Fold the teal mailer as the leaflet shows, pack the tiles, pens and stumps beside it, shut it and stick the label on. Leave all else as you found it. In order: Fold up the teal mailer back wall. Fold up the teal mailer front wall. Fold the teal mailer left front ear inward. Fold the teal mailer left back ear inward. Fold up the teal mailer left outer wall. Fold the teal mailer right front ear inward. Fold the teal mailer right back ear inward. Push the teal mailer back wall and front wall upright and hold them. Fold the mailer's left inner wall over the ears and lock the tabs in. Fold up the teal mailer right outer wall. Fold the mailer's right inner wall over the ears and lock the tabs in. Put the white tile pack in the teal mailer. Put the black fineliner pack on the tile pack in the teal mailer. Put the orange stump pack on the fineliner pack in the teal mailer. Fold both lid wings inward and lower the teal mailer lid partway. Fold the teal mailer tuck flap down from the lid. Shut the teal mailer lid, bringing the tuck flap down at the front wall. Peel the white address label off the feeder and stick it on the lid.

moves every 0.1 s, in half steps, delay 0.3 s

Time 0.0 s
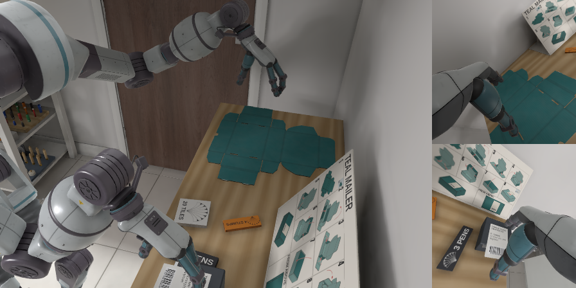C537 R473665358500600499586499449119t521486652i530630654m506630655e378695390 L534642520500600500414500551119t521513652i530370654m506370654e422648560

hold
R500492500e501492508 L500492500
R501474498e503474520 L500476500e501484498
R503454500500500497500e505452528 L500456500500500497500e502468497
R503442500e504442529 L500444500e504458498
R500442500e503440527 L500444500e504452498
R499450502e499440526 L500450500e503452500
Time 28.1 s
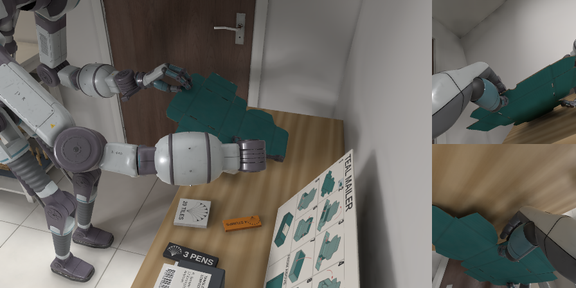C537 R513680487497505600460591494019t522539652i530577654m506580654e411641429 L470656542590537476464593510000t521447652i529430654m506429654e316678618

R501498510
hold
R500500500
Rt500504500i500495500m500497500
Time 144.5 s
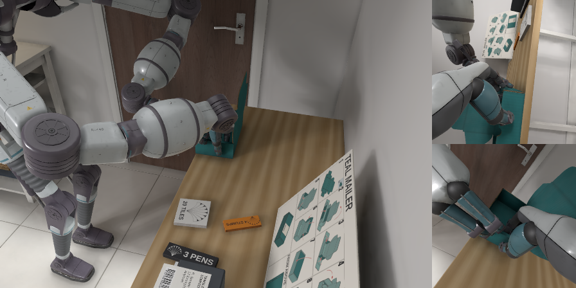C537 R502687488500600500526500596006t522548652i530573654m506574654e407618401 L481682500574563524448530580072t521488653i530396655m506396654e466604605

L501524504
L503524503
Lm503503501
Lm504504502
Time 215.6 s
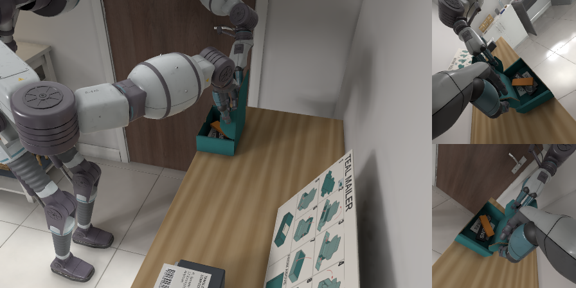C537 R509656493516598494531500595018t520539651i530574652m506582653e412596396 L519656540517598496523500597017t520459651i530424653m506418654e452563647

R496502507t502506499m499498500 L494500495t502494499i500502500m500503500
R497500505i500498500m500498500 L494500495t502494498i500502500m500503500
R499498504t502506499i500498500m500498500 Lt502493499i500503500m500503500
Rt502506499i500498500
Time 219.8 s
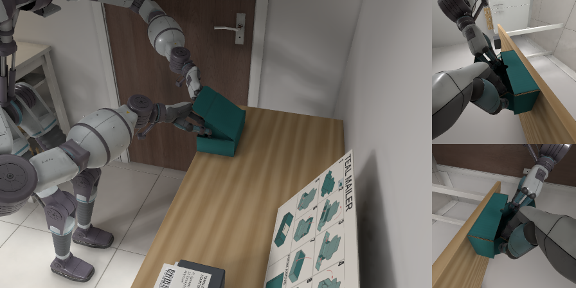C537 R491675499588540474532492595001t521546652i529566654m506567653e377641393 L501674543588540477522508597000t520452652i529432653m506431654e409614676

R499506502499500496500t501509497i500495498 L501510502499498496500t502492498i500504499
Rt501503499i500498499 Lt501497499i500502499
Rt500499500i500501500 Lt500501500i500500499m500499500
Rm500501500 Lt500501500i500499500m500498500
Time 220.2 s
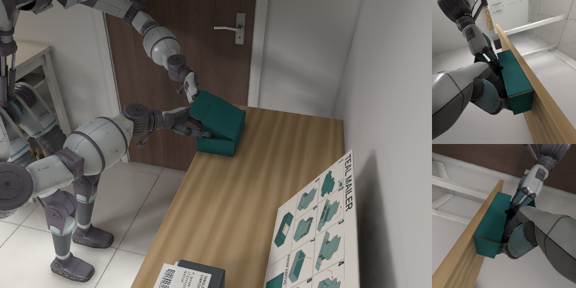C537 R491677500591531473531492595001t520546652i529566654m506567653e372647396 L501677544592531475523508597000t520452652i529432653m506432653e399628674

Ri500502500m500502500 Lt501501499
Rt501500500m500502500 Lt501500500i500498501m500498501
Rt501498500i500503500m500504500 Lt501502500i500497500m500496501
Rt501494500i500509501m500508501 L500502500t502507501i500492501m500491501
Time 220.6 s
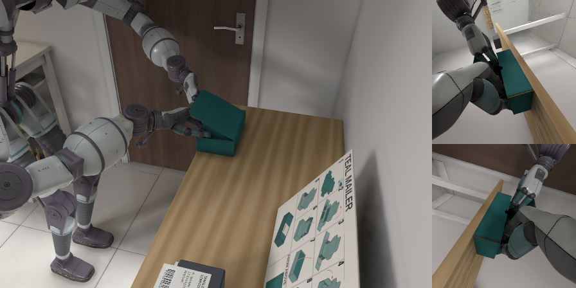C537 R491677500591531473531492595004t520543653i529567653m506568653e372647396 L500677544592531476523508597003t519454652i529431653m506431653e399628674

Rt502491500i500511501m500509501 Lt502509501i500492501m500491501
Rt502492500m500507501 Lt503510501i501493501
Rt503494500i500505500 Lt503508500
Rt502495500m500502500
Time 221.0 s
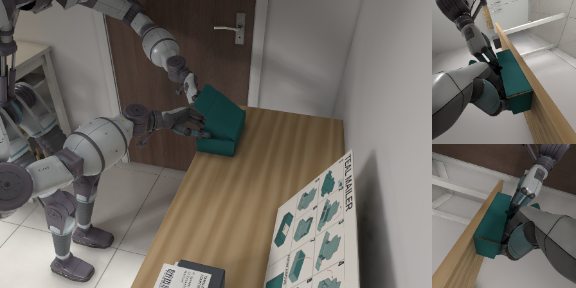C537 R491677500591531473531492595015t520538653i529573654m506574654e372647396 L501677544592531476523508597014t519459652i529426654m506424654e399628674

Rt502497500m500501500 Lt502503500i500499500
Lt502501501
Rt502500501 Lt500497501
Rt502501501 Lt499496500
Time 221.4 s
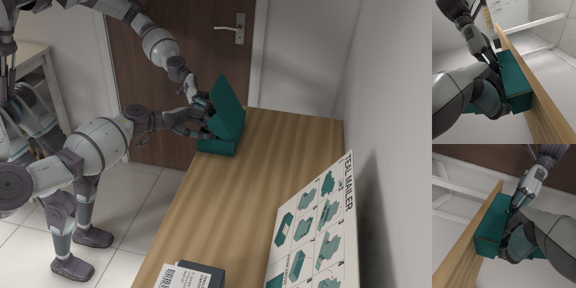C537 R491677500591531473531492595028t521532653i529580654m506580654e372647396 L501677544592531476522508597027t522468653i530421654m506420655e399628674

R500500500 L498500501t499495500
R490498503t502502500 L490496503t499495499
R477492507t502502500e496498495 L476492505
R458486513t502503500e489498493 L455484512
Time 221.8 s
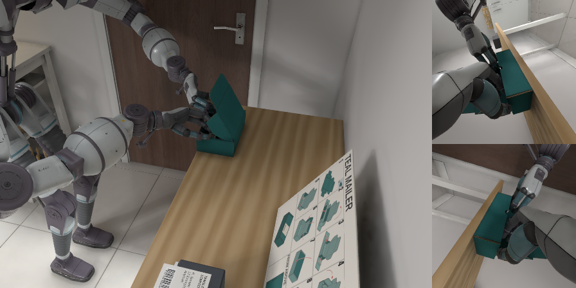C537 R491677500591531473531492595029t521531653i529580654m506580654e372647396 L501677544592531476522508597027t522468654i530420654m506420655e399628674

R443478518t501500500i500503500m500503500e481502493 L440480516t500502500i500498500m499497500
R439474519504504501500t499499500e477510499 L441478520497500503500t500506500i500494500m499494500
R445472519509508501500t498499500e480516504 L452480521495496510500t500510500i500491500m500491500
R465468515516512504500 L474484523489494518500t500511500i500490500m500490500e477472522
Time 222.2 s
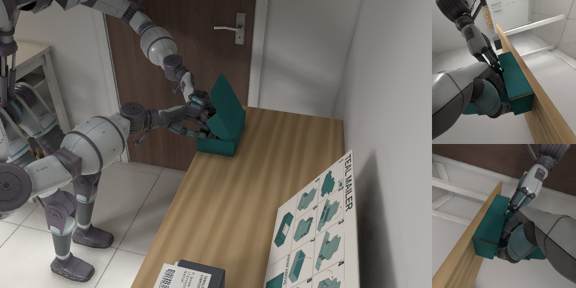C537 R485675502591531473531492595026t523533653i529580654m506580654e370647395 L494675546592531476522508597022t521463653i530420654m506420655e394624678

R481468512523518506500 L495488525484490524500t500512500i500489500m500489500e484476517
R491466511529522506500 L506494527482488529500t500510500i500490500m500490500e491478513
R493464512531522505500 L511492528482488531500i500494500m500494500e500472513
R497460511529522506500 L513492529482488531500e502470512
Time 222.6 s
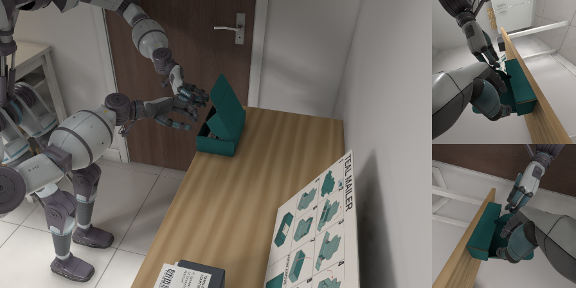C537 R475670505589534471535487593030t522532653i529583654m506583654e367649395 L486671549590536477520513597040t521472653i530411654m506411655e390619682

R497462511529524506500 L515492529480488531500
R497462511529524506500 L515492529480488531500
R497464511531524505500 L513494529480488531500
R497462509530524503500 L513494529482488531500
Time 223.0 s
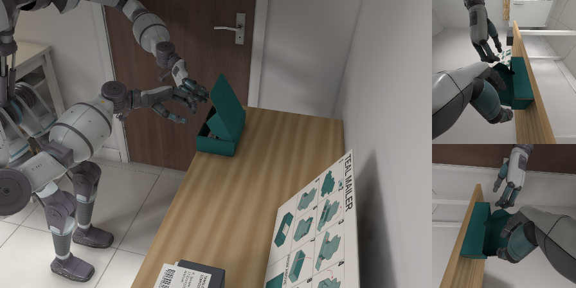C537 R473662507582546465552468580030t521532653i529583654m506583654e366658405 L487671556581554479505530595059t521482653i530402654m506402655e389612685

R495464510529522506500 L515494529482488531500
R497462509529522506500e511530557 L515492529480488531500
R501462510529524506500e514528560 L515494529481488533500
R510464512529524506500e519528567 L515494529481488533500
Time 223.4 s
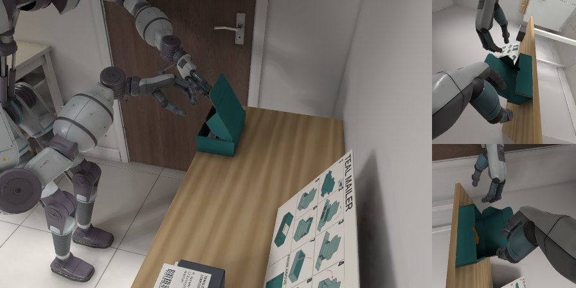C537 R472655510574557464565455561030t521532653i529583654m506583654e367666416 L490670562569568477488543590059t521482653i530402654m506402655e390605688

R519466513529522506500e524524572 L517492528480488531500t500501500i500498500m500499500
R527468513529522506500e529522575 L515498527480488531500t500505500i500495500m500495500
R533466511529524506500e532518576 L517498522482488531500t500508500i500492500m500492500
R530468510526522504500e530512570 L516500512485490526500t500510500i500490500m500490500
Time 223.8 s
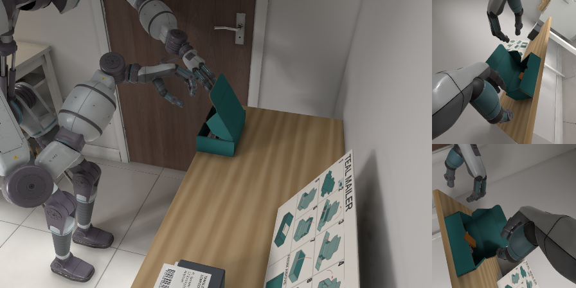C537 R473648511566567466574448542030t521532653i529583654m506583654e369670426 L492669567556578472472549583059t521482653i530402654m506402655e391599689

R528474508522518504500 L518504503486490523500t500511500i500489500m500489500
R524478509520514504500 L514506498488492522500t500511500i500489500m500489500
R521478508518514503500 L515504495488492521500t501512500i500489500m500489500
R521480506518514503500 L515506493489494518500t501512500i500489500m500489500
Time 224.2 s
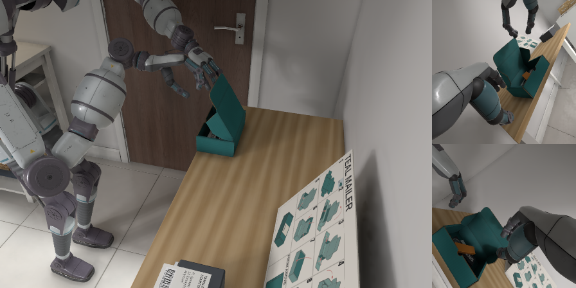C537 R479642514557577471582445516030t521532653i529583654m506583654e377675444 L495669571540585465453551572078t521491653i530392654m506393655e395593689

R519482507518514503500 L515508493489494518500t501509500i500491500m500489500
R521480506518514503500 L517506493489494518500t500509499m500490500
R523480506518512503500 L514508491489492520500t500506499i500496500
R525480505518514503500 L516508491489492520500i500496499
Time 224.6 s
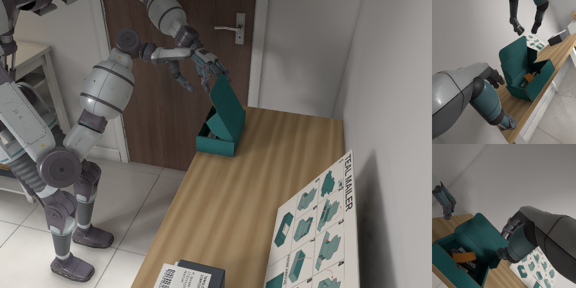C537 R483638516553581476584446502030t521532653i529583654m506583654e380675452 L497670570530587460443550566104t522504653i530379655m506380655e399591688

R528480504518514503500e527492540 L518508490486492523500
R538482501515512502500 L520512492485490526500
R543486497511508503500 L524512490484488528500
R538494495 L526514488482488531500
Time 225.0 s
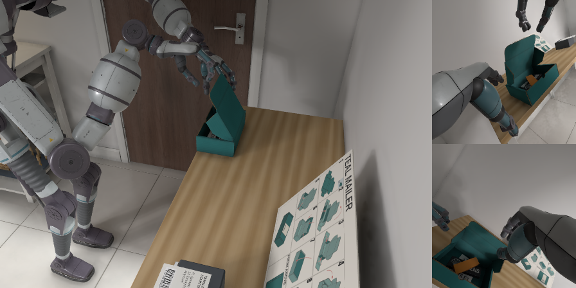C537 R488634518548586483585449485030t521532653i529583654m506583654e385674464 L500672568519586454432546558119t522513652i530371654m505370655e406589685

R526498496502502499500 L526512488480488531500
L524514489480488531500
R501498498 L524514489482488531500e535500479
L524514489482488531500e537500476
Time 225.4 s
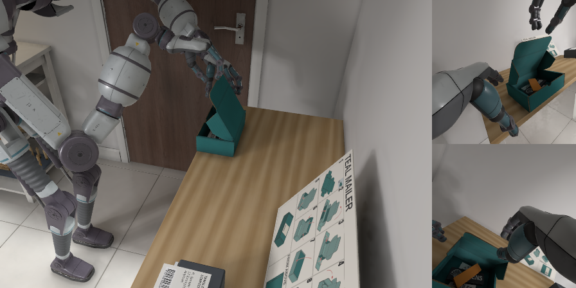C537 R496631517546588487585452477030t521532653i529583654m506583654e390672468 L505674565505582444419537546119t522513652i530370653m505370655e414587681

L522514489482488531500e533500477
R502500499 L524512489482488531500e531500478
L518514490485490526500
L512512492491494517500
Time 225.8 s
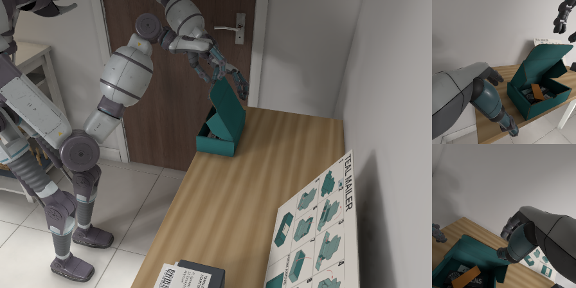C537 R496631517546587486584452476030t521532653i529583654m506583654e390672467 L509677562493574433409522535119t522513652i530370653m505370655e422587676

L509504495495496510500
hold
hold
hold
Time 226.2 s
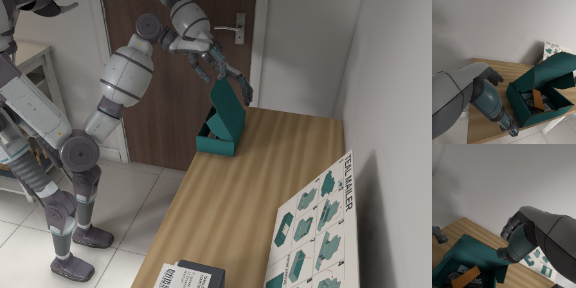C537 R497631517546588486584452477030t521532653i529583654m506583654e390672467 L512679560485565425404510528119t522513652i530370653m505370655e426587673

Lt500501500i500498500
Lt500508497i500491496m500495497
Lt500518491i500483490m500489493
Lt503525484i499477484m500478485
Lt504523482i500479482m500478483
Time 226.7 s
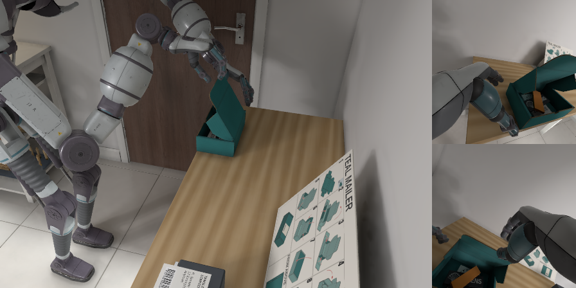C537 R497631517547587486584452477030t521532653i529583654m506583654e390672467 L513679560485565425404509527119t522514652i530368653m505370655e426587673

Lt502514487
Lt498506493i500493492m500490491
Lt496502497
hold
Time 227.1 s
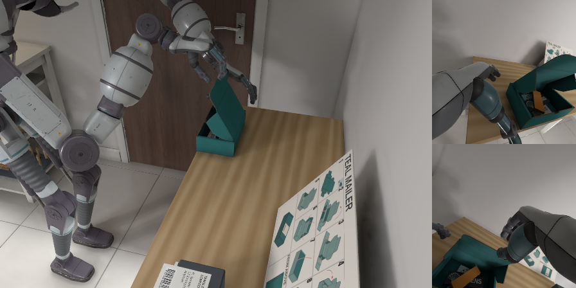C537 R497631517547587486584452477030t521532653i529583654m506583654e390672467 L513679560485565425404509527119t525541635i530345636m505347638e426587673

R500504500 L499502496t499497502i500505505m500504505
R502512499 L496504489t500493506i500509508m500509508
R506524498499498498500e490504476 L495508476498498501500t500490509i500511510
R510538497501496498500e493498450 L495512462t500491508i500505504m500506504
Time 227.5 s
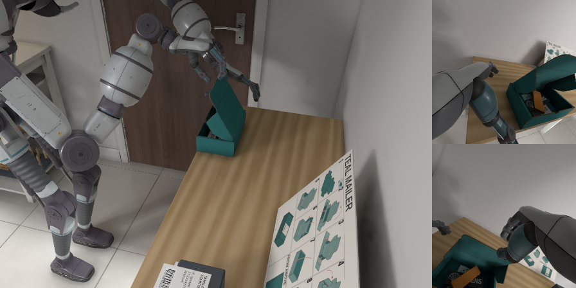C537 R497631517547587486584452477030t521532653i529583654m506583654e390672467 L513679560485565425404509527119t521544630i530341631m505340632e426587673

R513544494501496498500t500504500i500498500m500497500e493496442 L492518454500498500500t500494505i500505504m500505504
R515542493501498498500i500496500m500496500e490500459 L493520450500498500500t500493504i500505504m500504504
R513534494e488506481 L492522454t500494504m500504504
R508524500t500505499i500499500m500499500 L493522463500498500500t500499501i500504504m500505504
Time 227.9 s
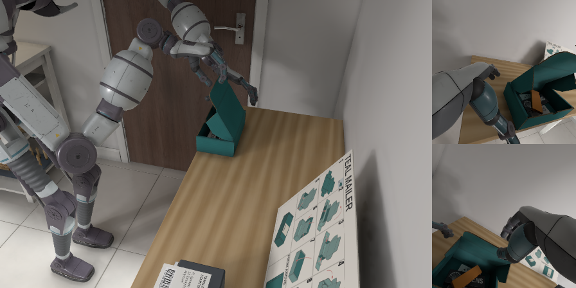C537 R498637516548587487584451478030t521533653i529583654m506583654e388672460 L511681554485564424404509526119t521534639i530351640m505350641e428592671

R506512500t500501500 L496516474t500502499i500502502
Rt500503500i500497500m500496500 L497512482t500502498
Rt500503500 L499508490t500498501
Rt500504500i500496500m500495500 L501504496t500499501i500502500
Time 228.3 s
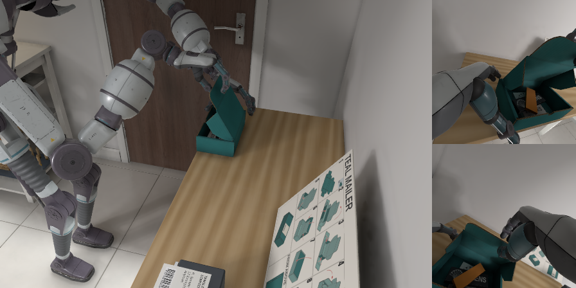C537 R500643515548587488584450478021t522538653i529580654m506579654e386673457 L510685546486564425404509525119t521529643i530356645m505356646e429598668

Rt500504500i500496500m500495500 Lt500497501i500504501m500502500
Rt500503500i500496500m500495500 Lt500499501i501500500m501500500
Rt500504500i500496500m500495500 Lt500497502i500498499m500503502
Rt500504500i500496500m500495500 Lt500495503i500498499m500506504
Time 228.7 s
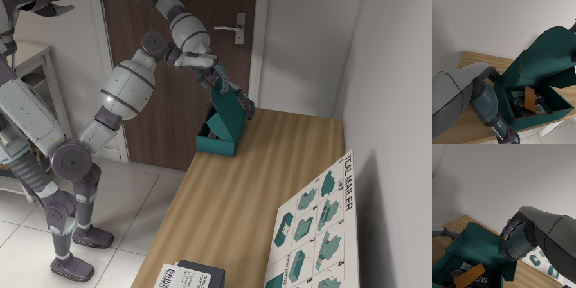C537 R501644515548587488584450478014t522541653i529576654m506575654e386673457 L510687544487564424404509525119t521528643i530358646m505357647e429600667

Rt500504500i500496500m500495500 Lt500491505m500509506
Rt500504500i500496500m500495500 Lt500489506m500510506
Rt499499500i501496500m500499500 Lm500511504
Ri501496500m500500499 L500500500t501500499i500502501m500502500
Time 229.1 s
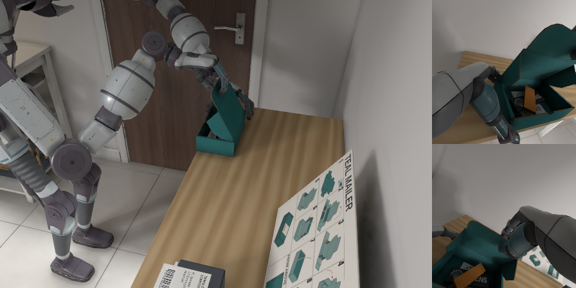C537 R501644515548587488584450478004t522545653i529571654m506568654e386673457 L510687544487564424403509525119t521524646i530357645m506362650e429600667

Rt500504499i500499500m500497499 Lt502493501i500507503m500504500
Rt501512497i499495498m501495498 Lt501486503i500511505m500506501
Rt502518494i499491496m501493497 Lt500483504i500510504m500507501
Rt502519493i500490495m501492496 Lm500507501
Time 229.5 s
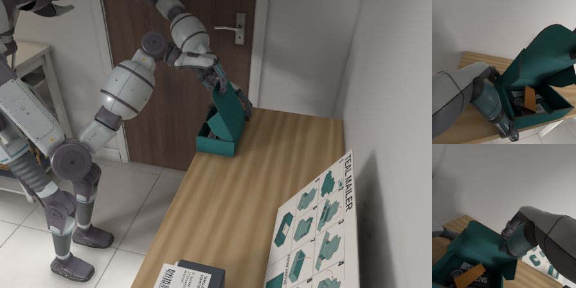C537 R501644515548587488584450478002t521545653i530567655m505567655e386673457 L510687544486564424404509525119t521520648i530358645m506366653e429600667

Lt501485504i499508503m500507501
Ri500490496 Li499508503
Lm500508501
hold
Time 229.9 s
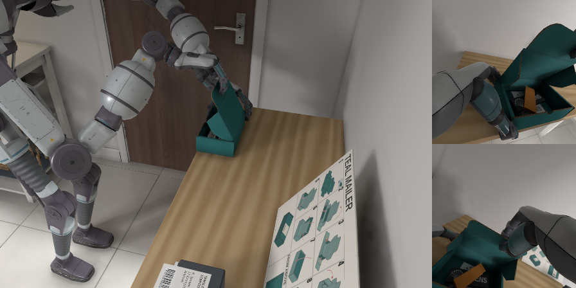C537 R501644515548587488584450478000t522548653i530566654m506566655e386673457 L510687544487564424404509525119t521517649i530361647m506367653e429600667

hold
R498500501498500494500
R496502501496500487500
R494504500495500478500
R492504500493500471500
R490506503491502465500
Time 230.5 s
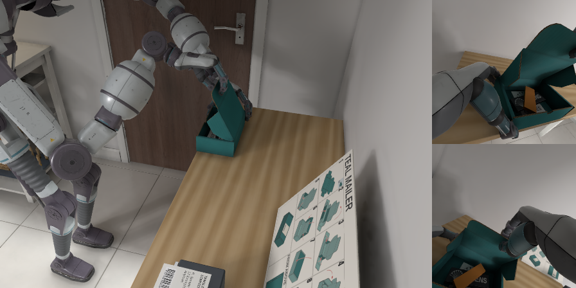C537 R501644515550586487583449478000t522548653i530566654m506566655e386673457 L510687544486564424404509525119t521517649i530361647m506367653e429600667

R490506503490502461500e456514472
R489508504490502459500e457512469
R490510501490500459500e461510470
R490514501490500461500t501516494m500490495e465510475
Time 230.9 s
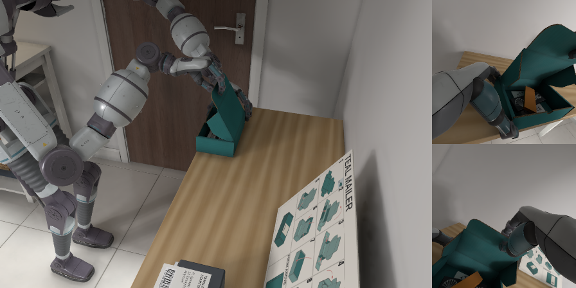C537 R500644516567572482570431482000t522549653i530567654m506567655e376677451 L510687544486564424404509525119t521517649i530361647m506367653e429600667

R492512502490500461500e472506477
R492514502490500461500e479502479
R492514502490500459500e486498481
R492514502490500459500e497496482
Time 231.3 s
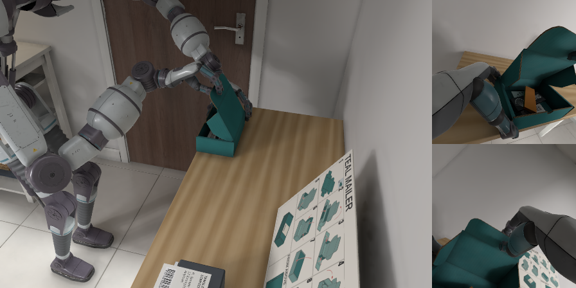C537 R498645516584549478548413487000t521549653i530567654m506567655e369679446 L510687544487564424404509525119t522517649i531361647m506367653e429600667

R494516502490500459500e505492484
R496518501490500459500e515490487
R496518501490500459500e522488491
R495522504490502459500e529488497
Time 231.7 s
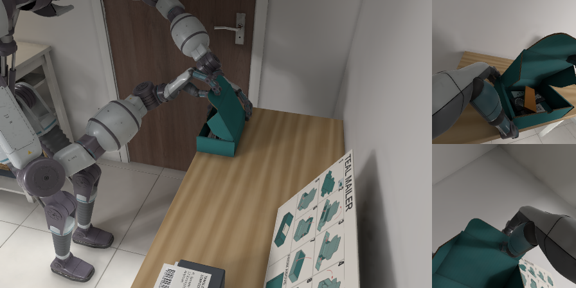C537 R497647516593526476525404493000t521548653i530567654m505567655e368678443 L510687544487564424404509525119t522517649i531361647m506367653e429600667

R497524503490502461500
R502528501490502461500
R506532500491502463500
R510538499491500471500
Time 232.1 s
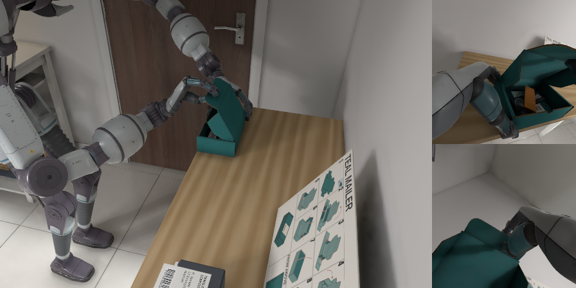C537 R496650516597494475494400501000t521549652i530567654m505567655e373676441 L510687544487564424404509525119t522517649i530361647m506367653e429600667

R514538498494500479500
R514532498496502489500t502514495i499488495m502488494
R514522498 Lt499487503m502509502
R512512498500502500500
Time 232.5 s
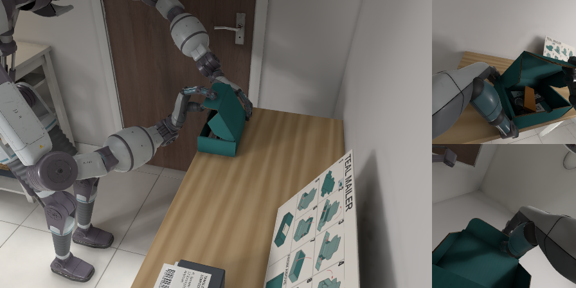C537 R496655516592470477471405508000t521550652i530568654m505568655e379674445 L510687544487564424403509524119t522516649i530360647m505367653e429600667

Rt501512496i499492497m500492496
Rt500504499i500497499m500497499
Rt500500499i500501500m499500500
R506504500t500500499m500501500 Lt498487502i499509503
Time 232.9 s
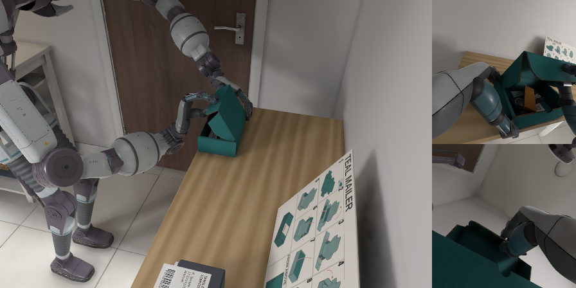C537 R497658516591465477466406509000t521548653i530567654m507567655e381673447 L510687544487564424403509524119t522516649i530360647m506366653e429600667

Rt500499500i500500499
Ri500500499m501500499
Rt500497500i500501499m500501499
Rt500493500i500505500m500507499
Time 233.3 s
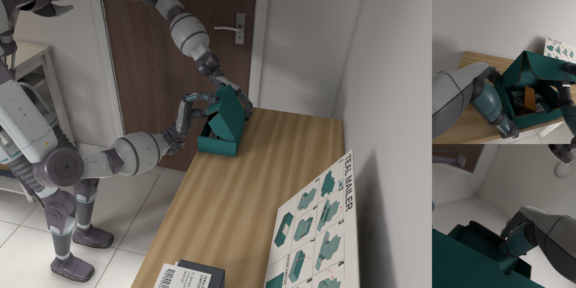C537 R497658516591465477466406509002t521548652i530570655m506570656e381673447 L510687544487564424403509524119t522516650i530360647m506366653e429600667

Rt500489501i500509500m500510499
Rt500490501i500510500m500511499
Ri500508499m500508498
Lt497488502m501510501
